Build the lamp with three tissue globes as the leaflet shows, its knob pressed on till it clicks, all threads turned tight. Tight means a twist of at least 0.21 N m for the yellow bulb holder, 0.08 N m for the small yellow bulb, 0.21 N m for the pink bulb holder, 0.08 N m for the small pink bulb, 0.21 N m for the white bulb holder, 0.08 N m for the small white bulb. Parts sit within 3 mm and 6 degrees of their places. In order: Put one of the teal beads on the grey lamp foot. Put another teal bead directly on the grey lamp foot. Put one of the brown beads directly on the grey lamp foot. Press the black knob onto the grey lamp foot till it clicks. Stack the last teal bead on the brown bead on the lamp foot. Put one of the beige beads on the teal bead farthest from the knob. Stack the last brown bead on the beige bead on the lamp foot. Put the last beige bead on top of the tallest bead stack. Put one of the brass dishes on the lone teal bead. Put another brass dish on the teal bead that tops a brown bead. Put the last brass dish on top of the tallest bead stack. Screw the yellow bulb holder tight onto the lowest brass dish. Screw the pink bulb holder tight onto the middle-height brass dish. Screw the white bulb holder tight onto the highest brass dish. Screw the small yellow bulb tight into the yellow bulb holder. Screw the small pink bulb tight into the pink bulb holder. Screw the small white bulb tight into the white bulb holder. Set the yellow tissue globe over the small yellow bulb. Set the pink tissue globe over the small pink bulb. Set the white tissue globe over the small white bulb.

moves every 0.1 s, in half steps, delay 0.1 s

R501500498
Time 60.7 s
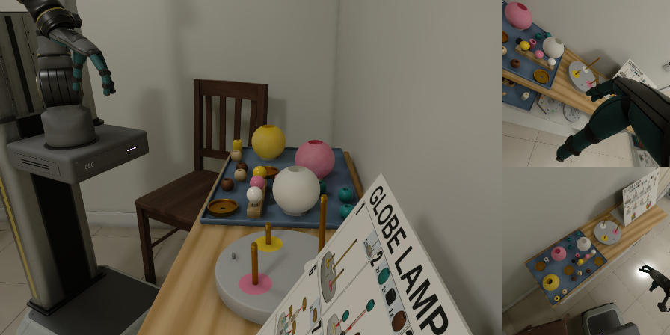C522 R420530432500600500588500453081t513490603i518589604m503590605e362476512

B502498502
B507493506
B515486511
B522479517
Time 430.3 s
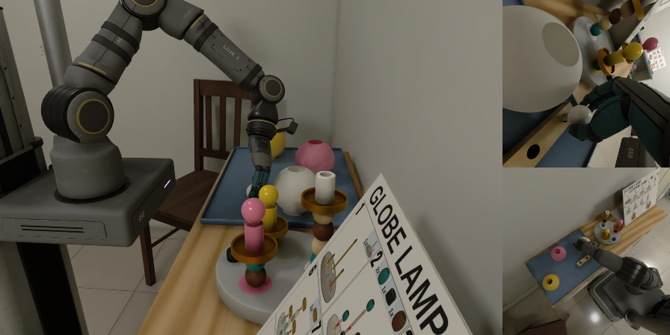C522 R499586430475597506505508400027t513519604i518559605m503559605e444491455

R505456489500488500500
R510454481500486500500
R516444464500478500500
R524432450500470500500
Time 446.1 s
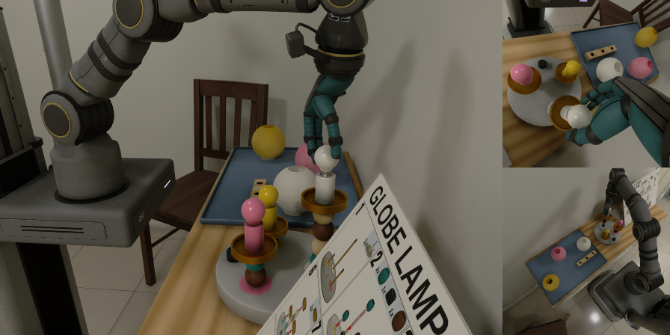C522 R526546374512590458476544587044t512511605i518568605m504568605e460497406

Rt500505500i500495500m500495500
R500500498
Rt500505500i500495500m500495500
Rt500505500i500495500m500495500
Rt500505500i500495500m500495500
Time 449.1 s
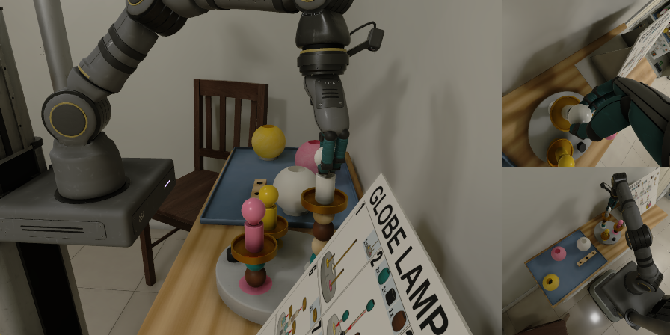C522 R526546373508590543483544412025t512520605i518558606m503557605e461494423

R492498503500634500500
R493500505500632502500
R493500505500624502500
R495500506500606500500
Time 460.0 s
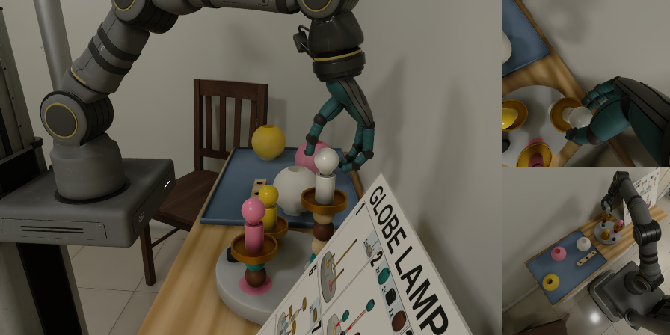C522 R527547374458590489587544523043t513512605i517567605m503568606e458493410

R493498505500372500500
R492500503500370500500
R492500501500370500500
R492500501500370500500
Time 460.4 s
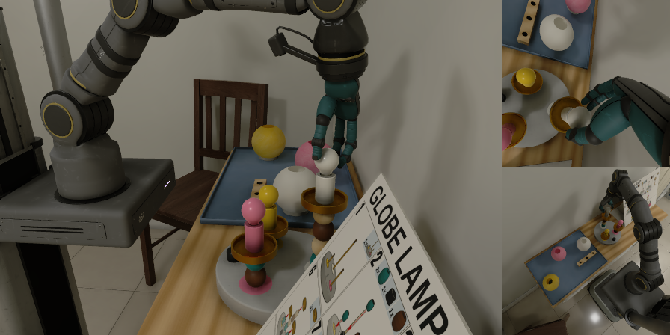C522 R526547374475590464552544573043t513512605i517567605m503568606e458495407

R492500499500372502500
R490500497500372502500
R492498495500374502500
R494498495500382500500e502498504
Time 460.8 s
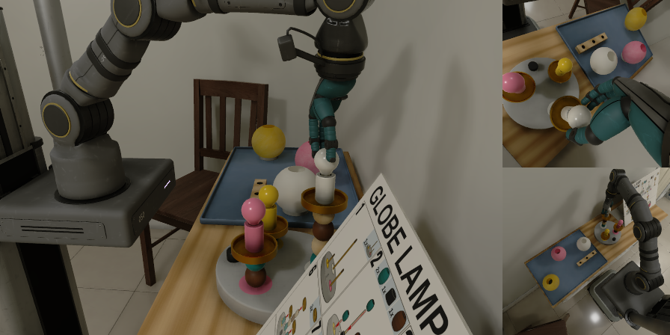C522 R526547374512590458475544586043t513512605i517567605m503568606e459496405

R494500495500398500500
R496500498500434500500
R498500498
R500500498500492500500
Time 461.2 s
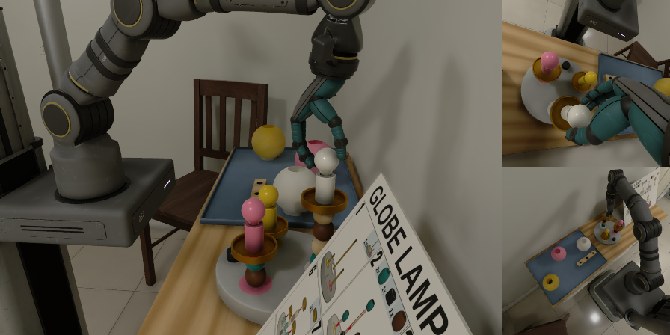C522 R526547374532590470434544561043t513512605i517567605m503568606e459496406

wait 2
R500498500
hold
Rt500507500i500495500m500494500
hold
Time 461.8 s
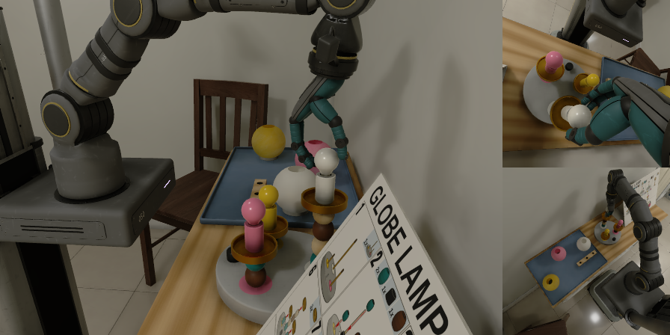C522 R526547373533590472432544559043t513512605i517567605m503568606e459496406

Ri500495500m500494500
Rt500505500i500495500m500494500
Ri500495500m500494500
Rt500499500i500494500m500494500
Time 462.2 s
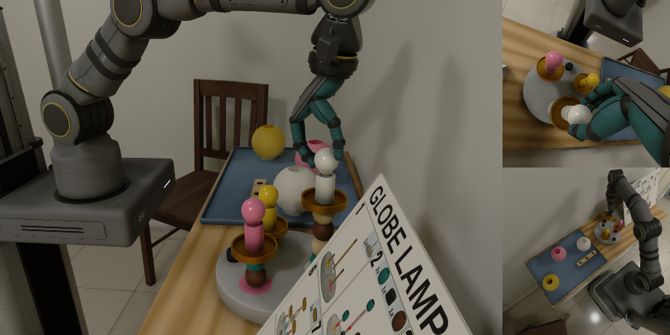C522 R526547373533590471432544559029t513518605i517560605m503559606e459496406

Rt500501500i500499500m500499500
Rt500507499i500496499m500498499
R502500498t501514497i500493498m500497498
Rt501517496i500490498m500495498
R502500500500512500500i500490497
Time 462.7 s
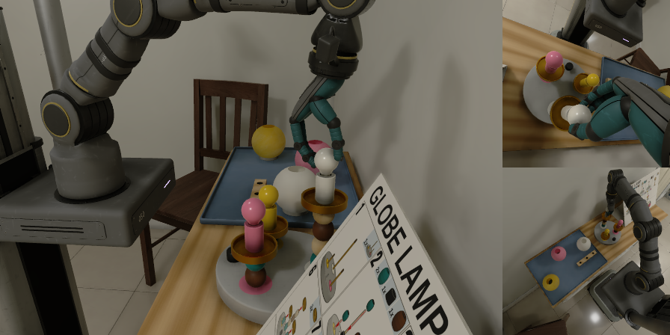C522 R526547373533590471432544559026t513520605i518559605m503557605e459496406

R502500502500536500500t501516496i499489497m501494498
R504500502500566500500
R506500503500596500500
R508500503500616500500
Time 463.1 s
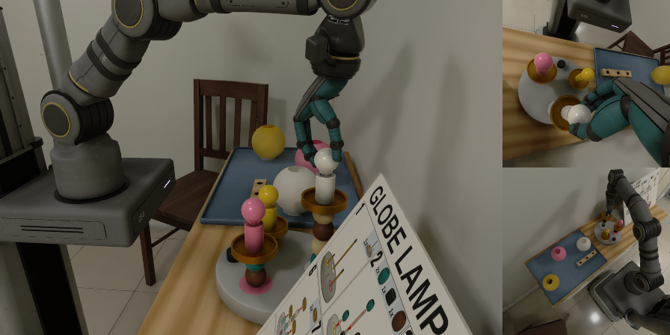C522 R526547374521590462456544579025t513520605i518558605m504557605e460497405

R508500503500624500500
R510500501502626500500
R508500499502626498500
R508500497500628498500
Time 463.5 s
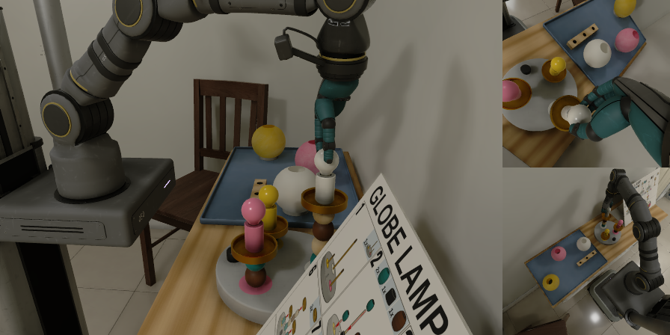C522 R526547374488590458524544587025t513520605i518558605m504557605e459496406

R507500495500628500500
R507500495500628500500
R505500492500626500500e495488524
R503498492500626498500e495486530
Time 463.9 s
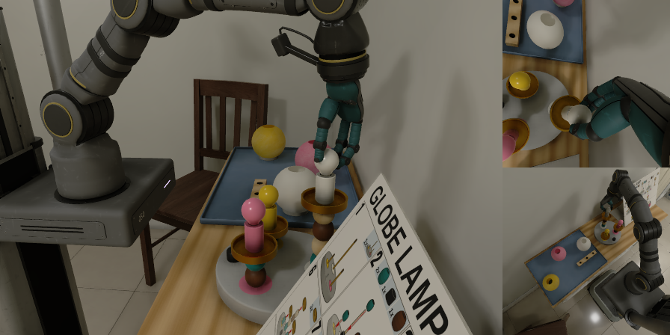C522 R527547373464590475574544552025t512520605i518558605m504557605e458494408

R503498492500626498500
R501500492500626498500
R499500492500628500500
R497500492500628500500t503516496
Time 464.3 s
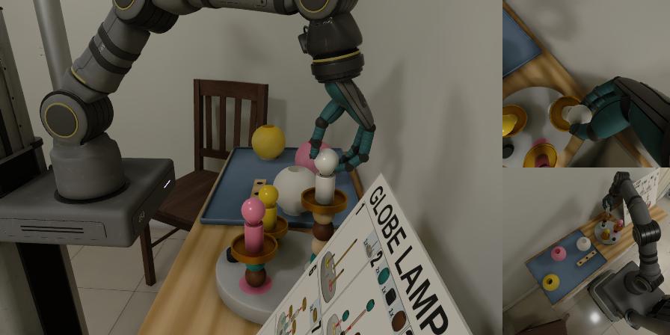C522 R527547373458590512587544476025t512520605i518558605m504557605e457492414

R495500491500628500500
R495498493500620500500
R494498495500610500500
R494500497500596500500
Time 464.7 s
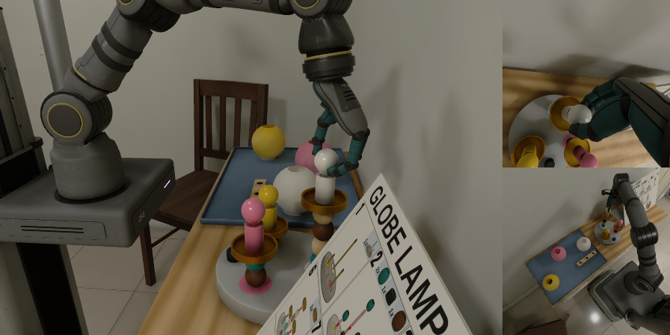C522 R526547372477590538547544423025t512520605i518558605m504557605e458492418

R494498499498584500500
R494498499500572502500t505516496
R496500500500562502500
R496500500500552500500
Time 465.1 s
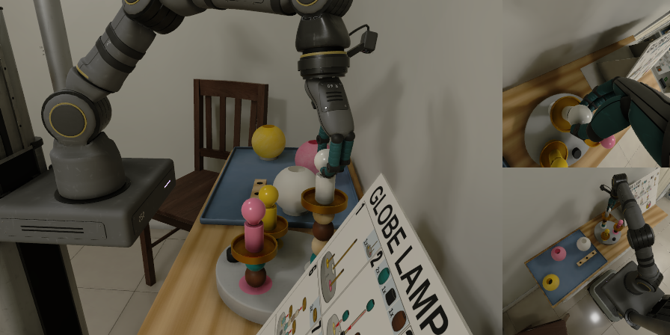C522 R526547372497590544507544410025t511520604i518558605m504558605e459493421

R496498500500544500500
R496498500500534500500e509508511
Rt508516495
hold
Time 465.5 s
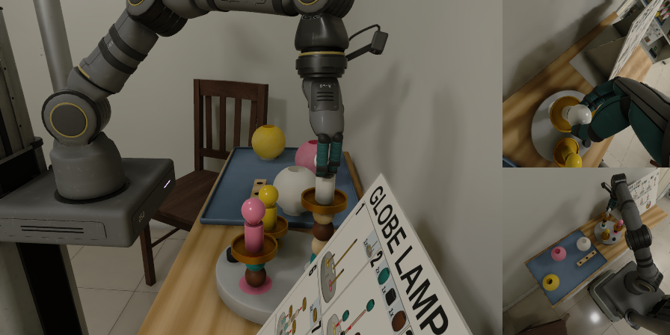C522 R526547372507590543487544411025t509520604i518558605m504558605e460494423

Rt510516496
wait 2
R500500500500518502500
R498500500500536502500t511516496m499494498
R498500502500552500500
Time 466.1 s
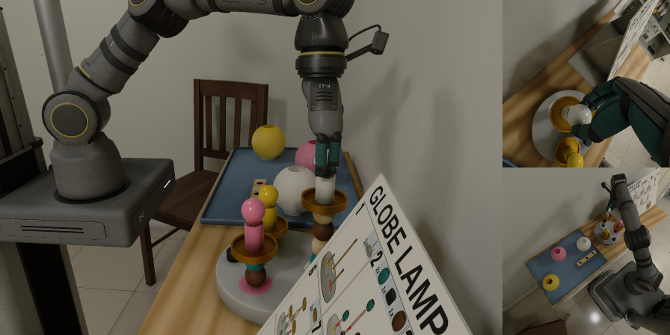C522 R526547372508590543485543411025t510520604i518558605m504557605e460494423

R496498502500556500500
R494498501502542500500
Rt501514496m501493498
Rt497512497m501492498
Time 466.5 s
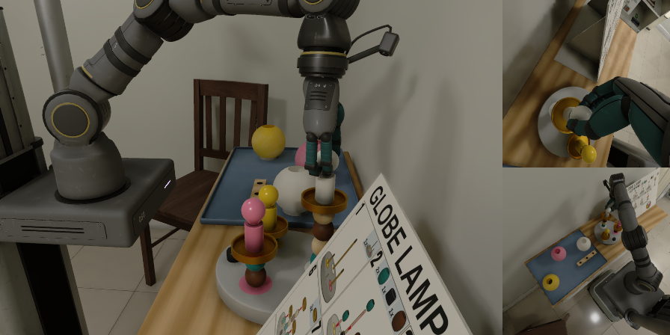C522 R526547372520590538459543420022t520523604i518557605m502558605e462496424

hold
hold
Rt497510498i499494499m500493498
Rt498496502i499509500m500502500
Rt497474501i500528498m500523499
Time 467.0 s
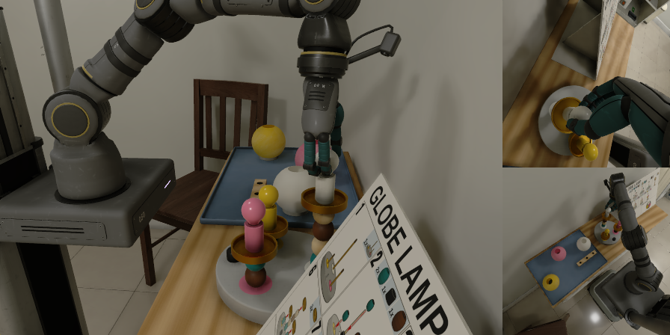C522 R526547372521590538457544421025t519521605i518559605m503559606e462496424

Rt499455491i501544490m500542492
Rt496457486i500540486m500545486
Rt495471485
Rt496486490i500511492
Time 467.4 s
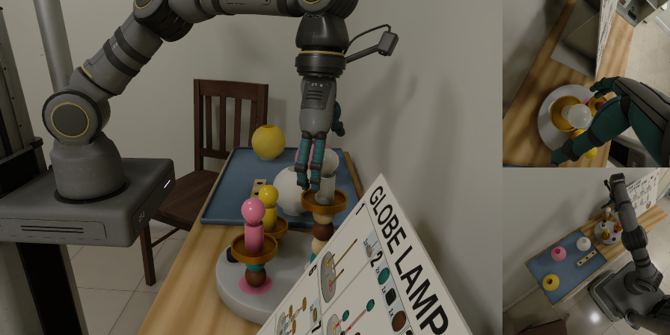C522 R526547373521590538457544421081t515475595i518605594m503605595e462496424

Ri500505496m501506496
Rt499498497i500503498
R499486494t499504503i500497503m500495504
R492462485m500495504
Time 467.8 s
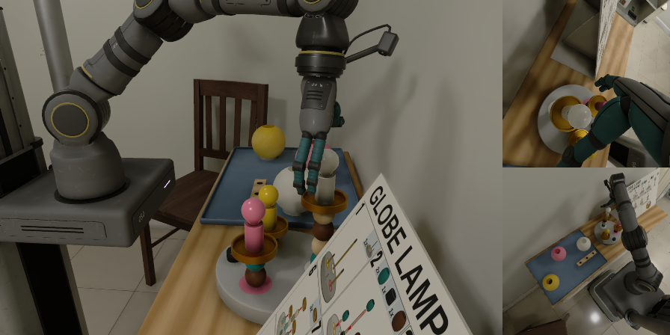C522 R526547372521590538457544421081t513470591i518609591m504609592e462496424

R490438485498494502500i500495504m500495504
R490420497496486502500t500502502i500496503m500497502
R491416523496478502500
R490422551496472502500t500502501
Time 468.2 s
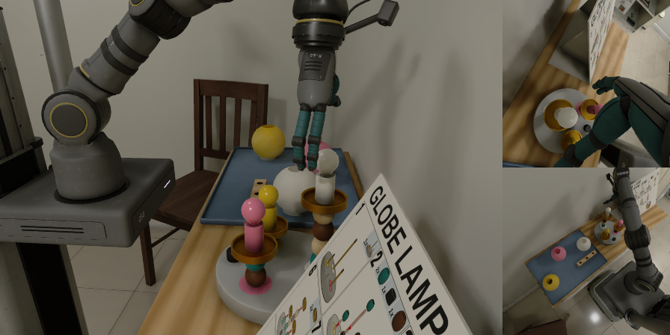C522 R524536371519591538461542418081t512474594i518604595m504604596e461494422

R489438579494468503500t500500499i500498501m500499501
R487456603492462503500t500503501i500495502m500497501
R487474617492460503500t501500500i501500500m500501500
R487490623492458503500t500503502i500499501m500499500
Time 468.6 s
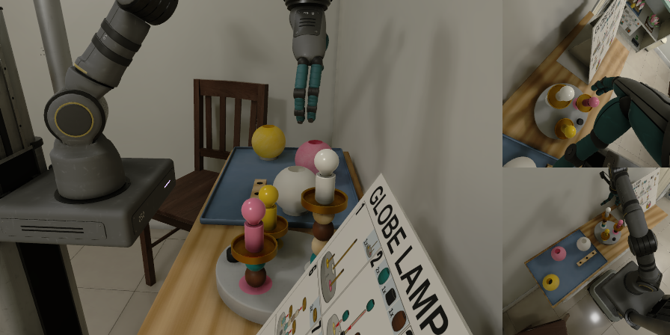C522 R522526386510592537478538410081t513476595i518600597m504602597e454489428

R487500621492456501500t500506504i500496502m500498501
R487508617492456501500t500510505i499493503m500495501
R487514615492456501500t500498499i500503499m500501500e441478522
R490518612492458501500i500506497
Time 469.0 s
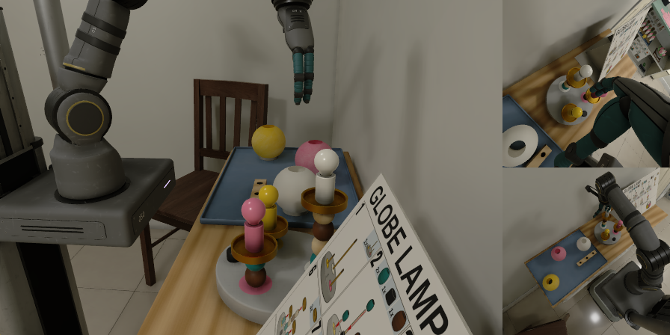C522 R519526410499595532506532405081t513482599i518597598m504600598e439481436

R490520610490456499500
R490522608490456499500t500497498
R491524606492456497500
R491526606492458497500
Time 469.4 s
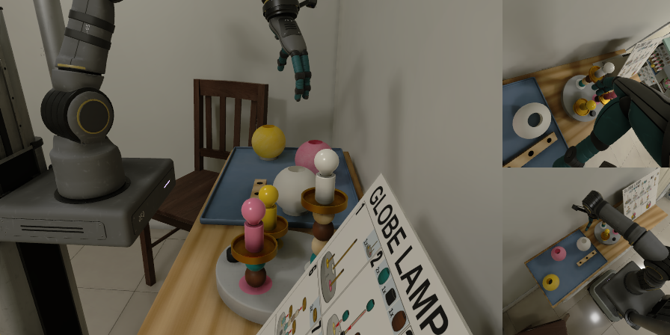C522 R517530430492597524532526409081t513477595i518603596m504603597e431479437

R491528604492458497500
R489530601492456497500
R489532601494456495500
R491532602495456493500
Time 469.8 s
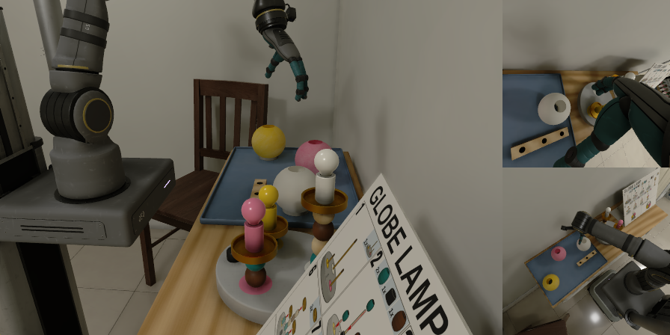C522 R515535446488598517553521418081t512476595i518603595m504603597e429478438

R491534602495458493500
R491534602493458493500
R489536601495456493500
R489538603495456493500
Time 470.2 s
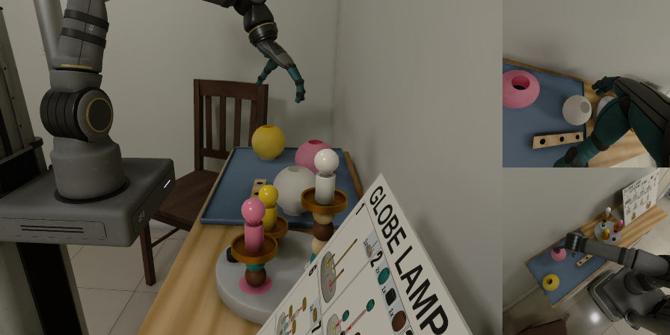C522 R513542467489599509576514436081t512476595i518603595m504603597e427479442

R489540605497456492500e494514540
R491544606497458492500e495516546
R488546609497456492500
R488548609497456492500
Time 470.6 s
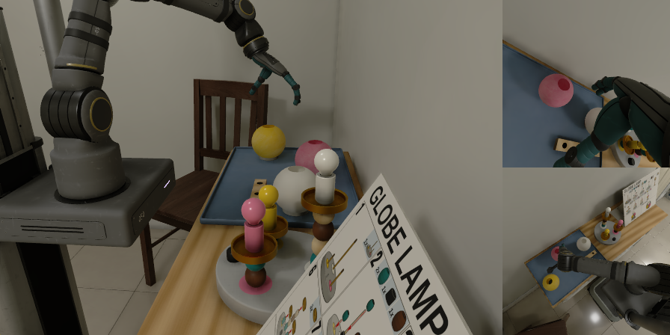C522 R511549483491600504589510456081t512476595i518603595m504603597e426481448

R488550611499456492500
R488554613499458490500
R488558609499462490500
R489562605501464492500
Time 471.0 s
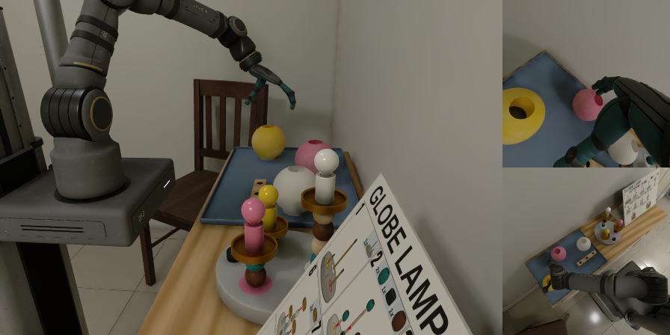C522 R509560506497600500599503484081t512476595i518603595m504603597e427487459

R493562586501470494500
R496560556502478496500
R499548528502488496500
R499526510502494498500
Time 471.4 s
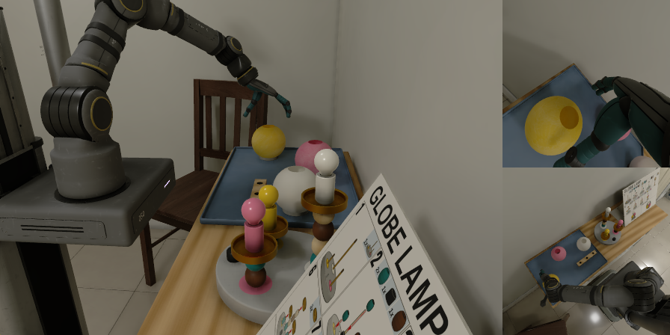C522 R508570518500600500600500499081t512476595i518603595m504603597e429493466

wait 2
R502498498
hold
R504512496
R509534495
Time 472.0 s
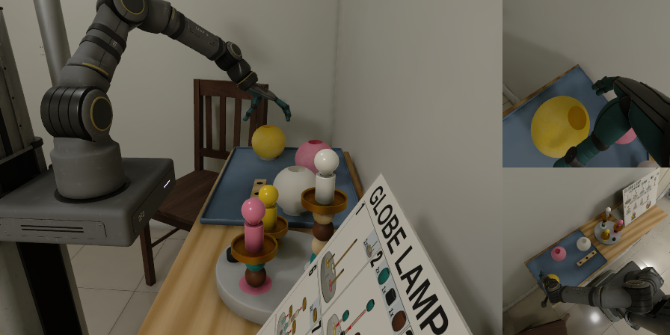C522 R508572519500600500600500500081t512476595i518603595m504603597e429494467

R511554493
R509564495
R504560496
R502548496
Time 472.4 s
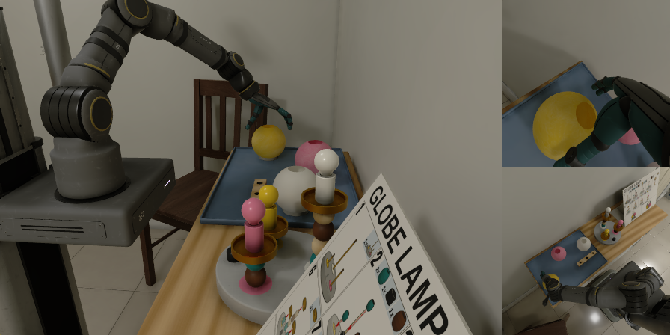C522 R509580519500600500600500500081t512476595i518603595m504603597e430497469

R500532498
R500516498
hold
hold
